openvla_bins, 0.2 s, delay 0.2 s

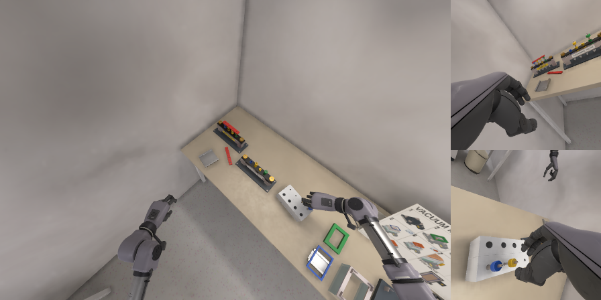R 440 271 781, 3 17 98, -99 -9 5, 34, tips 15 22 125, 23 71 126, 5 71 125, -11 40 66, -27 37 60. L -255 270 717, 9 15 98, -24 96 -13, 38, tips 15 -20 125, 23 -73 125, 5 -73 125, -11 -40 66, -27 -37 59. Base. Head 0 62. Camera 968, 0 -47 -88

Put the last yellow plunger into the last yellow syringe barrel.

127 133 140 128 128 128 81 128 128 128 128 128 128 128 128 128 128 128 128 128 128 128 128 128 128 128 128 128 100 128 128 128 128 128 128 128 128 128 128 128 128 128 128 128 128 128 128 128 128
